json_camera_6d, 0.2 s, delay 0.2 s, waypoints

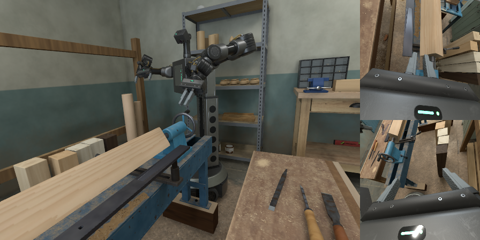R -303 -322 1493, -2 78 -63, -97 14 21, 110. L 17 -73 805, -44 84 -32, -80 -22 55, 17. Camera 1082, -6 -97 -23
{"right": {"position": [-0.303, -0.322, 1.493], "rotation": [-0.252, -0.609, -0.752, -0.968, 0.142, 0.208], "gripper": 0.110}, "left": {"position": [0.017, -0.073, 0.805], "rotation": [-0.395, -0.502, -0.770, -0.805, -0.215, 0.553], "gripper": 0.017}}

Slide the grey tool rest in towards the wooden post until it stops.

{"right": {"position": [-0.303, -0.322, 1.493], "rotation": [-0.251, -0.609, -0.752, -0.968, 0.142, 0.208], "gripper": 0.110}, "left": {"position": [0.031, -0.030, 0.774], "rotation": [-0.379, -0.515, -0.769, -0.845, -0.147, 0.514], "gripper": 0.008}}
